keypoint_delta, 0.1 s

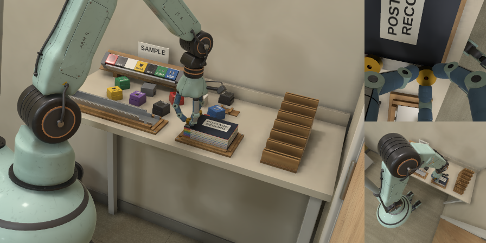R 68 625 1124, 0 100 0, -67 0 -74, 19, tips 0 -17 146, 17 9 147, -13 8 146. Base. Camera 698, 4 49 87, 100 -7 0

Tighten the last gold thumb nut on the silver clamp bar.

R500500500491500490510500511t500508496i488494494m509493495 B500500500
